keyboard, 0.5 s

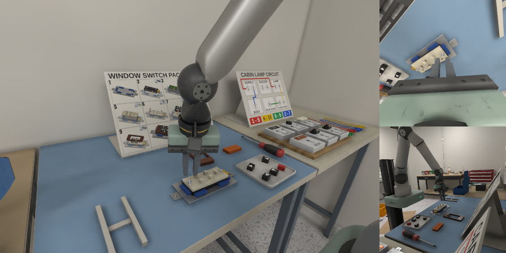R 18 275 414, 0 98 20, -100 1 -8, 13. Camera 346, 2 36 93, 100 -6 0

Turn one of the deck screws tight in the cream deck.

> f13 w1 k9 q8 l1
